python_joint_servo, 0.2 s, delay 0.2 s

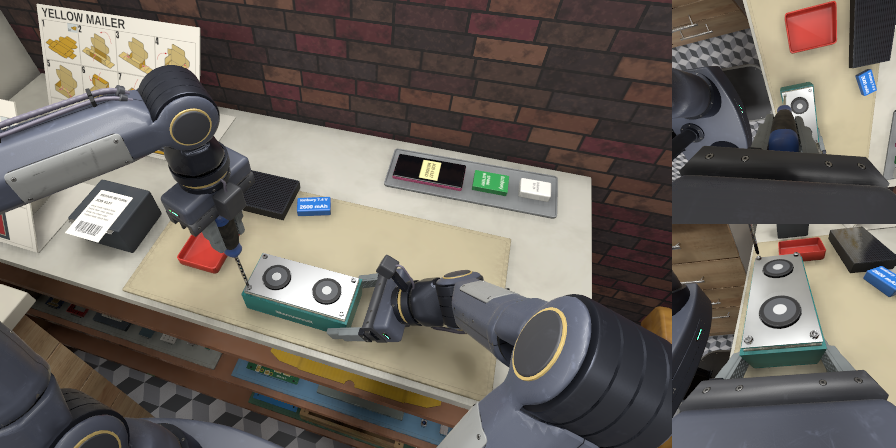R joints 2 33 1 113 48 49 49, 410 -35 826, -4 81 -58, 100 5 0, 90. L joints -4 10 31 94 -21 90 -66, 366 123 1025, 0 0 -100, 97 -24 0, 29. Torso joints 385. Base. Camera 69 -184 1542, 56 25 -79, 37 -93 -4
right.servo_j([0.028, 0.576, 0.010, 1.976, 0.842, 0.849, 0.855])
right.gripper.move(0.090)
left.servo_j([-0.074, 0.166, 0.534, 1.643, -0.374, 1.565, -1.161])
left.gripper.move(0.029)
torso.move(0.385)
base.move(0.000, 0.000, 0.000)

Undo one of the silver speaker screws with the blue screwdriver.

right.servo_j([0.027, 0.578, 0.010, 1.978, 0.843, 0.845, 0.855])
right.gripper.move(0.080)
left.servo_j([-0.007, 0.173, 0.605, 1.639, -0.385, 1.570, -2.002])
left.gripper.move(0.000)
